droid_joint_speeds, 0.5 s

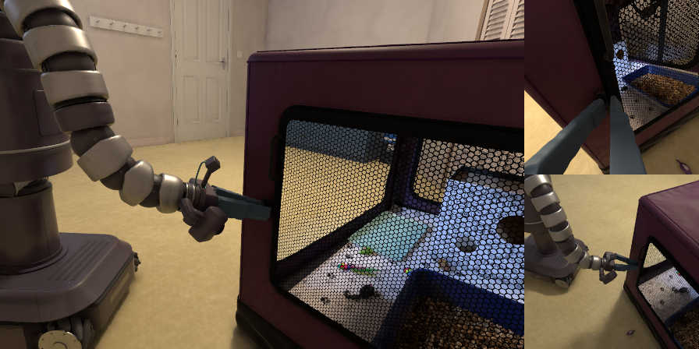R joints 48 37 -6 13 109 20 21, 718 -167 458, 85 41 -32, 41 -91 -7, 13. Torso joints 12. Camera 687 -844 759, 3 96 -29, 100 -2 5

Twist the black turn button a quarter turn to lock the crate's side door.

[-0.17, -0.01, 0.10, -0.06, -0.48, -0.04, 1.82, 0.90, 0.000]
